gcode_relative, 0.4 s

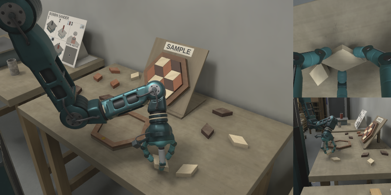R 389 -186 55, 0 0 -100, 36 93 0, 47, tips 0 -30 152, 27 15 152, -29 17 152. Base. Camera 33 -835 747, 38 77 -51, 89 -46 -4

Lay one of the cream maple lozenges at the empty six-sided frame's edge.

G91 G1 X-20.6 Y70.1 Z15.5 A0.2 B0.1 C12.7 S32.0
